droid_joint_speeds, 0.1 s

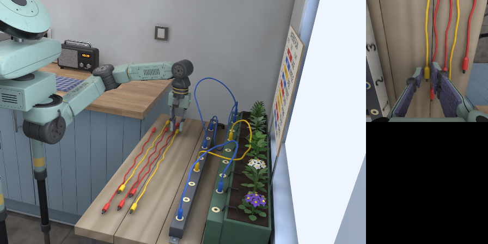R joints -77 107 74 91 73 105 75, 674 253 38, 0 0 -100, -100 5 0, 21. Torso joints 572. Base. Camera 849 -1046 628, -11 91 -40, 98 16 10

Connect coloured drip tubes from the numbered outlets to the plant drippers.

[-0.03, -0.07, 0.06, 0.09, 0.06, -0.08, -0.02, 0.85, 0.000, 0.000, 0.000, 0.00]
